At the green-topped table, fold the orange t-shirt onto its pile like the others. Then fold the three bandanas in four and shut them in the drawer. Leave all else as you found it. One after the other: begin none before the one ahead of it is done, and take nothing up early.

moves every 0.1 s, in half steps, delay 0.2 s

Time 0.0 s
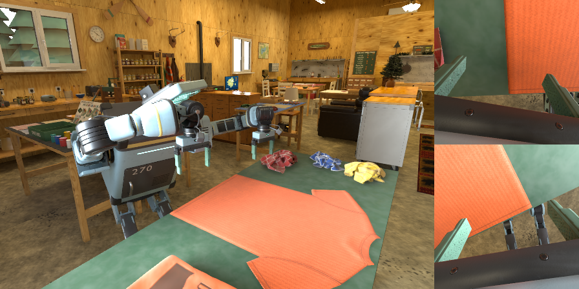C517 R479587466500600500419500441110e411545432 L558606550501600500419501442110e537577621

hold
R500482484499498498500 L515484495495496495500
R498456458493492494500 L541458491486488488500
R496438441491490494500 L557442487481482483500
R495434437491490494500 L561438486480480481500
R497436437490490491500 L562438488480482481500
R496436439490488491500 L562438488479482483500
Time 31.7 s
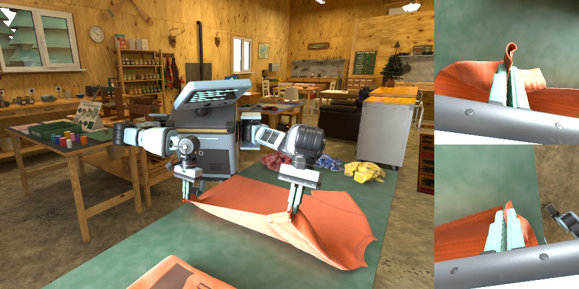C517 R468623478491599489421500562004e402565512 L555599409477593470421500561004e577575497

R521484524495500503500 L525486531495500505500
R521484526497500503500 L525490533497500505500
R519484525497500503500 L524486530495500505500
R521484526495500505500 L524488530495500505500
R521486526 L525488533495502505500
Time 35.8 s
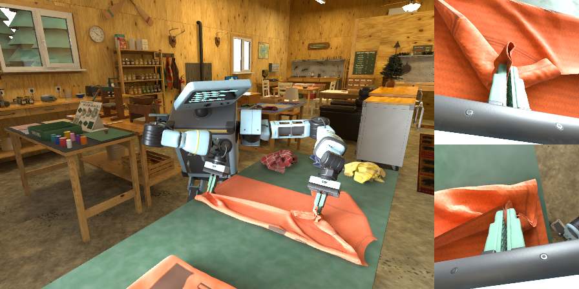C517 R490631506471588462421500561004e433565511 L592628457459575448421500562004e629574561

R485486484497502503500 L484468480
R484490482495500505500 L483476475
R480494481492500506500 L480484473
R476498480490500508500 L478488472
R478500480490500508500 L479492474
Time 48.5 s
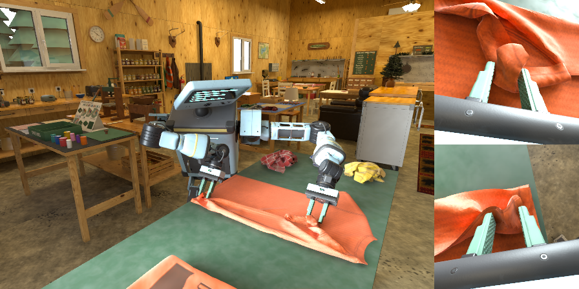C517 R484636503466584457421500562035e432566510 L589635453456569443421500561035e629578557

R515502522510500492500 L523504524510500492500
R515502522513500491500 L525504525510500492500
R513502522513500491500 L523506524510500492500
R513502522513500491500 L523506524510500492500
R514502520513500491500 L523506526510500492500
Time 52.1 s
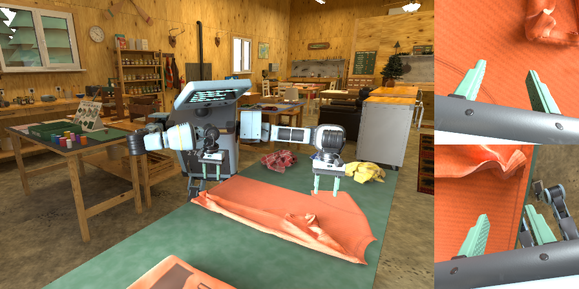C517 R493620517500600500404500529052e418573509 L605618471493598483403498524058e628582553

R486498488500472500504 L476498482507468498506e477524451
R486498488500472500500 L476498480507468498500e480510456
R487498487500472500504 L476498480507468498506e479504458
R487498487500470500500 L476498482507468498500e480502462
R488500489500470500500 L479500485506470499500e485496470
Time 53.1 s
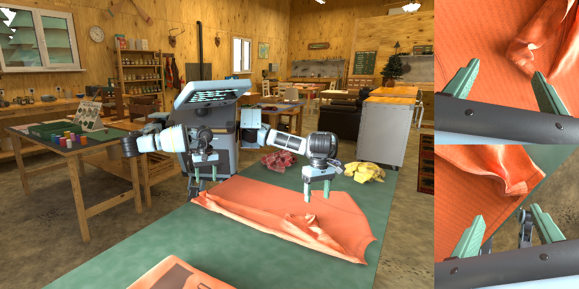C517 R487621511500600500404500473065e411575510 L594618462502600494406500466075e617593532

R493508494500470500500 L490508491503474503500e495494488
R493508494500472500500 L490508489501476502500e494498490
R494508492500472500500 L490508489502476500500e494494490
R494508492500472500500 L490506491502474500500e493496488
R494508492500470500500 L490508491503474503500e493500488
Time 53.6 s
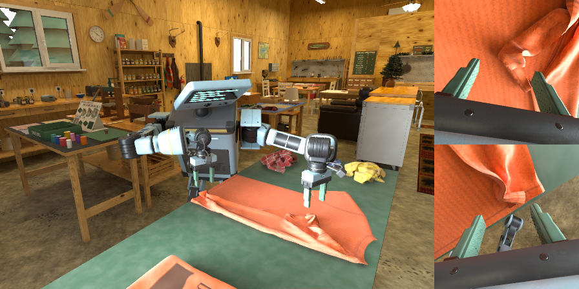C517 R485623510500600500415500448065e409577510 L591620459502600497417499444075e616591529

R494508492500470500500 L488508491503474503500
R493508494500472500500 L488508491504474501500
R493508494500472500500 L490508491502474500500
R495516495500478500500e493502502 L492518492502480500500e499496498
R497532497500490500500 L497536495e503496505
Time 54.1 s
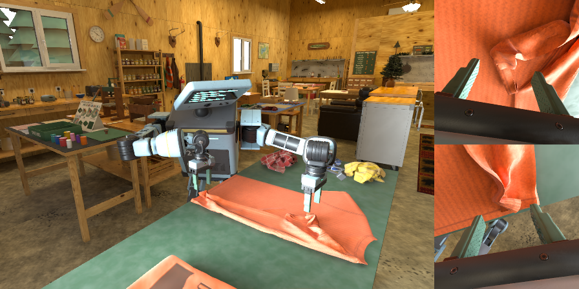C517 R483625508500600500432500426065e407579510 L588623457501600500433500425075e613591525

R500542500 L500548500
R500546500 L500554502
R500534500 L500540500
R500516500 L500518500
hold
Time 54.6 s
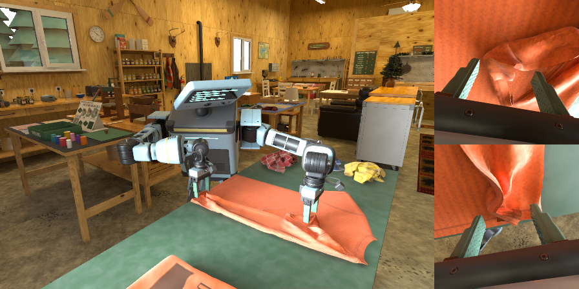C517 R482635507500600500438500421065e406584511 L587634456500600501438501421075e613593526

hold
hold
R499498498505500495500 L500500498505500497500
R499496498511500490497 L500498498510500492497
R499496498513500489500 L497496497513500489500
R499496498513498489500 L497496497513500489500
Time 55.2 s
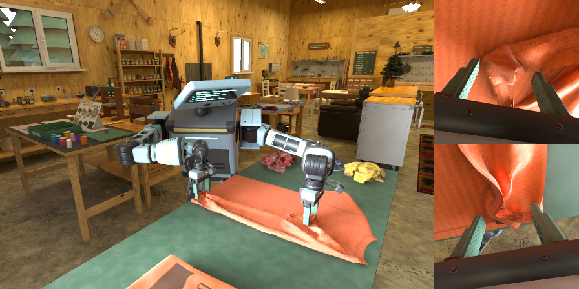C517 R482635507503600503438504422065e404585511 L587635456502600503438504421075e612594524

R499498498514498491500 L499498498513500491500
R499498498514500491500 L500496498513500491500e481490475
R499496498513500489500 L499496498513500489500
R499494498513500489495 L499496498513500489495e479486474
R499496498515500489500 L497498497515500487500e476484474
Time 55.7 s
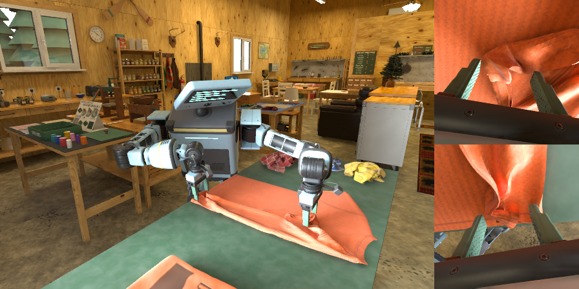C517 R482635506511598514440518422062e401589512 L587634455511598514439518422072e607593518

R499498498515500489500 L499498498517500488500e474474471
R499498498515500489500 L497498497518502486500e473460469
R498496500515500487495 L497496497518500486495e470460470
R498494500515500487500 L497496495518500486500e464466471
R499496498515500489492 L499498496515500487489e465468473
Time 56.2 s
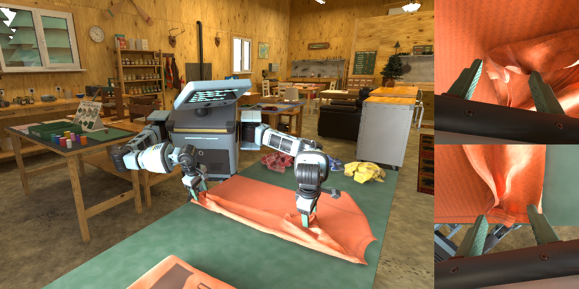C517 R482634506522594528443535426057e397593514 L586633455522593529442537427067e600587511

R500498500510500494500 L500498500510500492500
R501500502502500499491 L503498505503500497490e497486495
R505500505500500500500 L506498508e507484504
R505500505500500500490 L507496506500500500489e508490508
R503500505500500500490 L505498505e505490503
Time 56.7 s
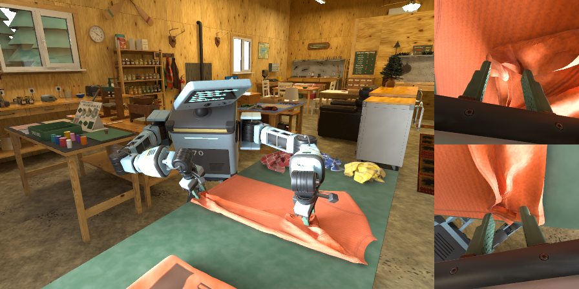C517 R482633506529588537446547430035e396596515 L586633455531587539447550432041e594579506

R503500505500500500490 L503498505500500500490e505490503
R503500505500500500490 L503498505498500501500e509490506
R503500503498500501490 L504498507498500501490e512490511
R503500503 L504500507498500501500e512490511
R503500505498500501490 L505500505497500503495e512492509
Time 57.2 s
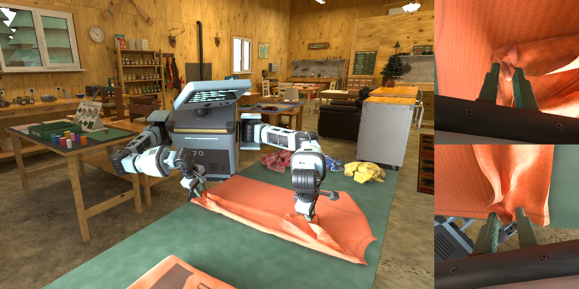C517 R482633507529588537446547430025e396596515 L587632456530587539446549431020e596577507

R503502505498500501493 L505500505497500503495e511494507
R503500503498500501494 L503498505
R501498502498500501500
R500500502500500502495
R500500500
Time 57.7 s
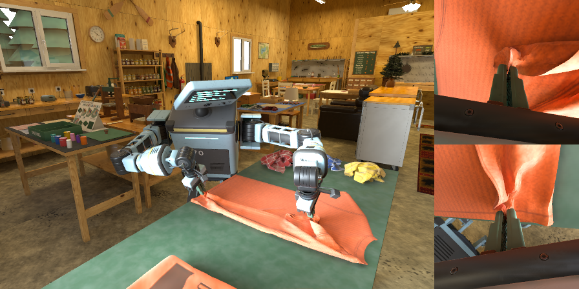C517 R483633508528590535445544429003e397595515 L588632458529589537445546430003e599575509

hold
hold
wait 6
R501498502493500504500 L507498504492500506500
R504498507486500509500 L513494505482500514500
R505496512483500512500 L517492508477500517500
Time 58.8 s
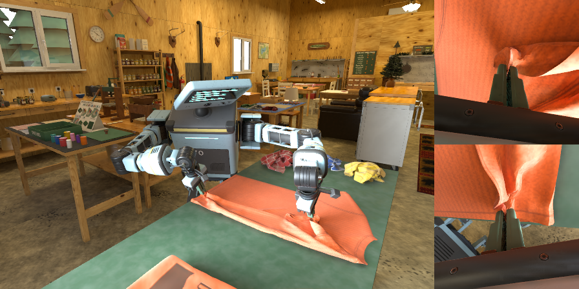C517 R483633508527590534445543429003e397595514 L588632458528589536445546430003e601575511

R505496512484500515500 L515492508480500516500
R504496507485500513500 L513492505480500516500
R502496507483500512500 L513492505480500516500
R502496509483500512500 L515492508480498516500
R504496509485500513500 L515492506480498516500
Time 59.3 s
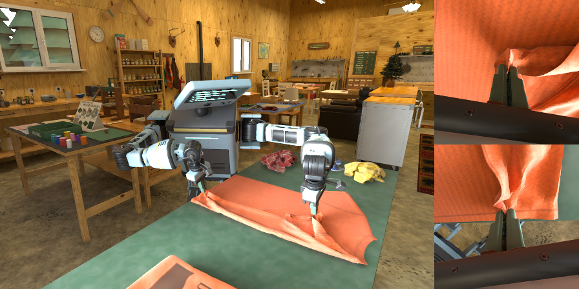C517 R485632511516597520441525424003e402589512 L593630459514597517440522423003e613574523

R504500507485500511500 L513498505480500516500
R504502507487500511500 L513504505480500516500
R504504507487500511500e524478493 L514506503482500516500
R502504507487500509500 L514506503482500516500
R502504507487500509500 L514506503480500516500
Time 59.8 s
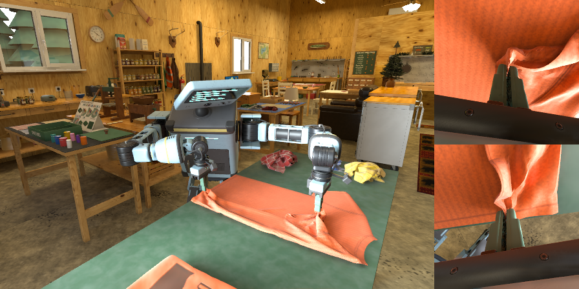C517 R486632513505600506439507421002e408583510 L596629461499600499439498421003e621576536

R502504507487500509500 L513504505480500514500
R504504507485500511500 L513506505480500514500
R504502507485500511500 L514506503480500516500
R504502507487500509500 L514504503482500516500
R502504507487500509500 L513504505482500516500
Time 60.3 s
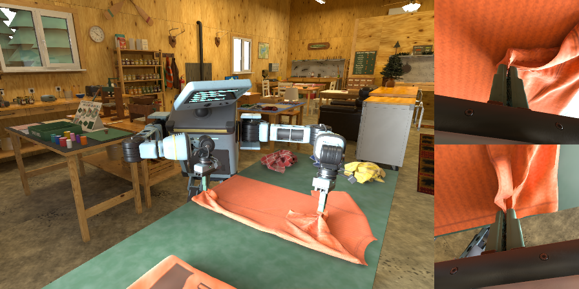C517 R487633515496600494439493421002e413580509 L599630462487597482440478423003e626578546

R503506505487500511500 L512506503480500516500
R503506505487500511500 L512510503478500515500
R503506505485500511500 L512512503480500516500
R501508504485500511500 L510512502480500516500
R501508504487500509500e532478504 L509512504480500516500
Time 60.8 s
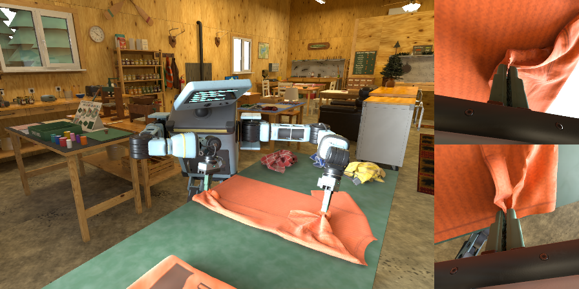C517 R488634516486597482440478423002e421577509 L603632463472589464445455430003e629579558

R503508505487500509500e534472504 L509510504479500518500e502504533
R502506507487500511500e538472505 L512508503479500518500e503512532
R501506506487500511500e534478504 L512510503480500514500
R501502502 L508504502487500509500e500502516
R500502500498500501500 Le499494504
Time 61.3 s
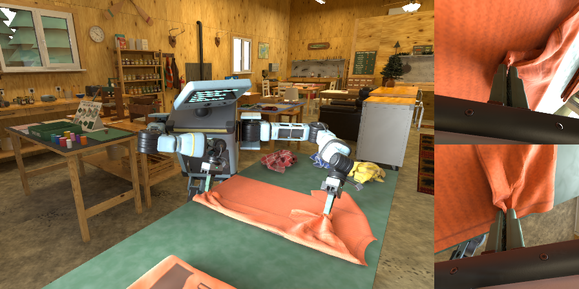C517 R488636518476592469444460428002e432570510 L606635464458574447455432442003e630582569

hold
hold
hold
hold
hold
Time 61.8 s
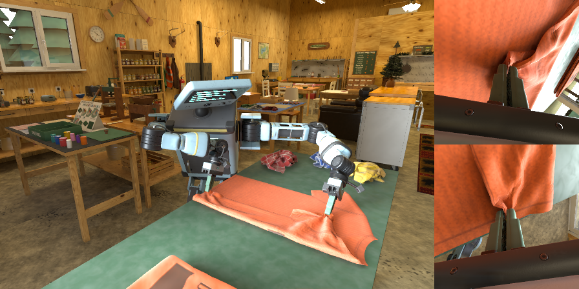C517 R488637518474591467444458428002e433569510 L606636464456571445457429444003e630581570

R500500500
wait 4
R506498508505500497522 L503496503499498498522
R511496515510500494500 L506494508
hold
R503500503502502499500 L501498502
R503500503503502497500 L503498503502500499500
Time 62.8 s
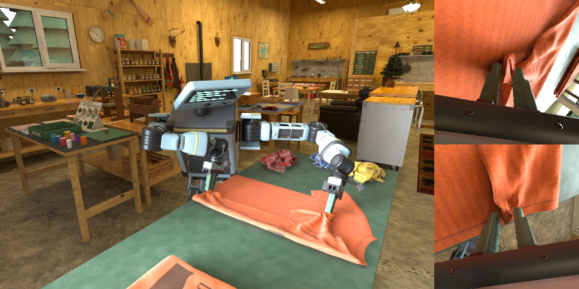C517 R490636520477593470443462427024e432569510 L607635465457571444456429444025e630581571

R504500507507500496500 L510498509507500496500
R509502514512500493500 L515498516510500494500
R516502520515500487500 L520500521510500492500
R517502523518500486500 L521500524510500492500
R517502523518500486500 L523500524510500492500
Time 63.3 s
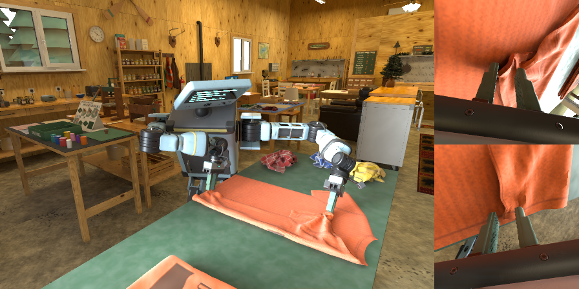C517 R492636523483596478441472424024e430572509 L611635468461576448453435440025e630580572

R517502523518500486500 L523500524508500494500
R518500521518500486507 L521498524510502492506
R511484513513500491500 L516482520515502489500
R506466501507500496506 L510466519517500488507
R503460497505500497500 L508460518517500488500
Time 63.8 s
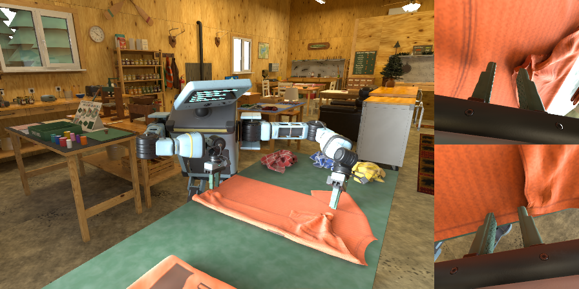C517 R496635528495600494438492422031e426577509 L616633475467584457448446434031e630579575

R503458497505500497506 L508458518518500486506
R502458499505500497500 L508456518518500486500
R502458499505500497506 L508456518518500486506
R503460497505500497500 L508458518518500486500
R503462497503500497500 L508460516517500488500
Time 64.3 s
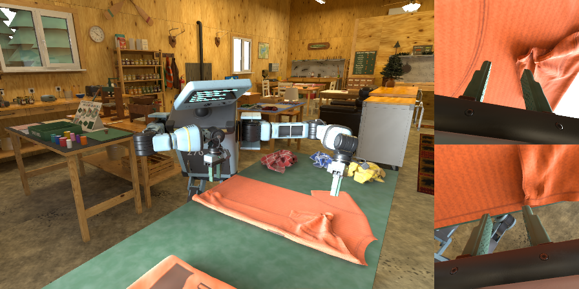C517 R497625528498600498438497421049e424574509 L618622479477593470443462427050e630578573

R502476499 L504476509510500492500
L501492502
hold
R500500500
hold
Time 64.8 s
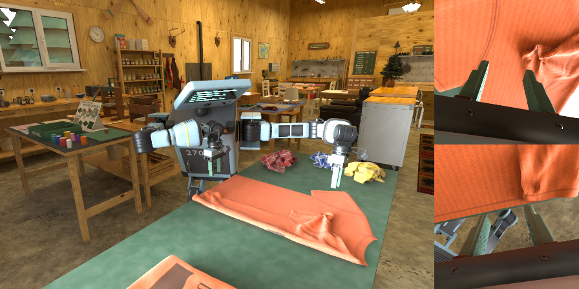C517 R498618527500600500438499421049e424571509 L620616482485597479441474424050e630577569

hold
hold
L498502500
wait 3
L492502492503514497497
L485504484504528493495
L482504479504532491500
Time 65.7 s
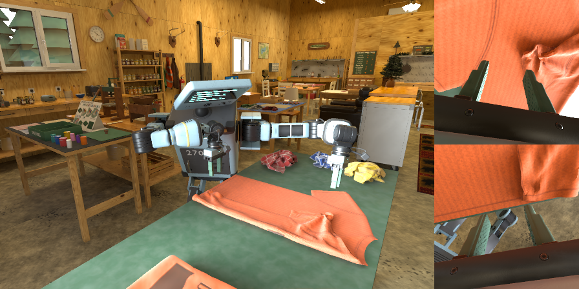C517 R498618527500600500438499421049e424571509 L620616482484596479441474424050e630577569

L482504481504530491497
L482504481504530493500
L482504481504532493497
L482504481504532493500
L481504483504530491500
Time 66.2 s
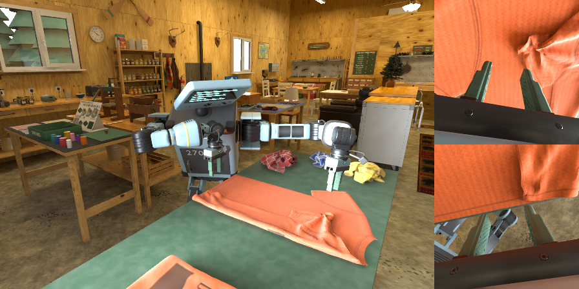C517 R498618527500600500438499421049e424571509 L614617477487598488418482445039e629577558

L484504482504530491500
L484504482504530493495
L482504481504532493500
L482504481504532493497
L484504482504530493500
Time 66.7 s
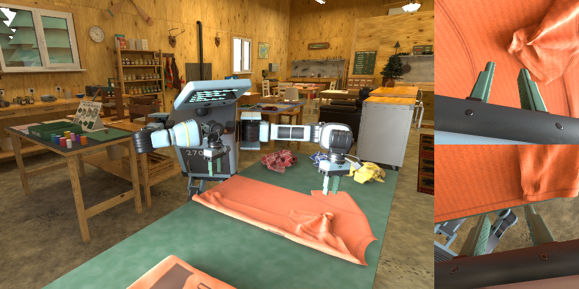C517 R498618527500600500438499421049e424571509 L610618472492599494406490468034e627578550

Re500500498 L484504482504530491497e489494471
L484504482504530491500
L484502480502532492500
L485510484501532496500
L489516487500532498500
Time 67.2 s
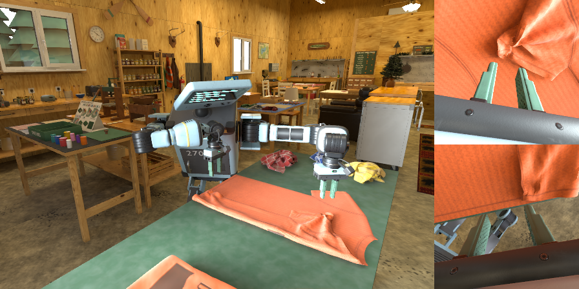C517 R498618527500600500438499421049e424571509 L605619467499600500400499500028e623577539

L491516487500530500500
L491516487500530500500
L491516487500532500500
L491516487500532500500
L491514487500532500500
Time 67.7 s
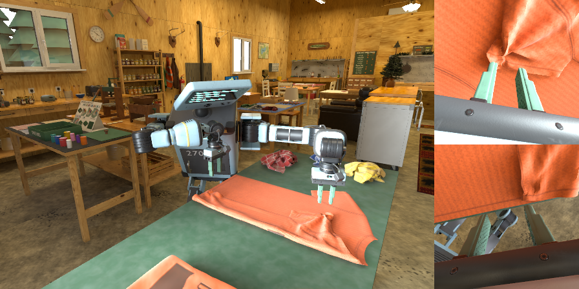C517 R498618527500600500438499421049e424571509 L602623463501600500405501530028e621578536

L491516487500532500500
L491516487500530500500
L491518487500528500500
L494528492498518501500
L499538498
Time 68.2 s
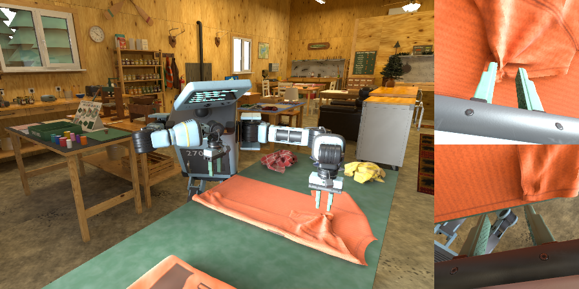C517 R498618527500600500438499421049e424571509 L600627460501600501416500555028e619579533

L502544500500500500500
L500540500
L500526500
hold
hold
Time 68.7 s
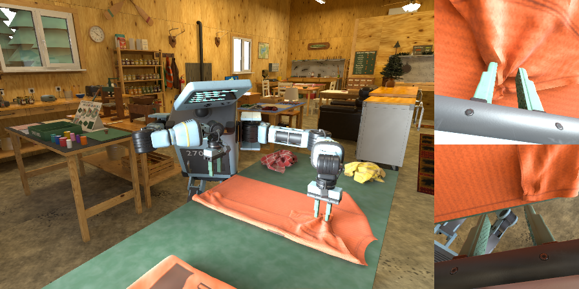C517 R498618527500600500438499421049e424571509 L599637459500600500421500562028e619582533

hold
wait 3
L500502500
L500504500
L500504500
L500504500
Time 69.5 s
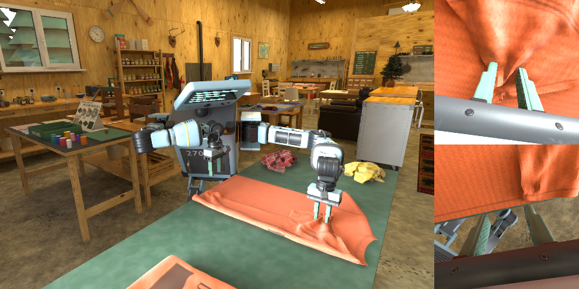C517 R498618527500600500438499421049e424571509 L599638459500600500421500561028e619582533

L500504500
L500504500
L500504500
L500504500500500500510
L505504497
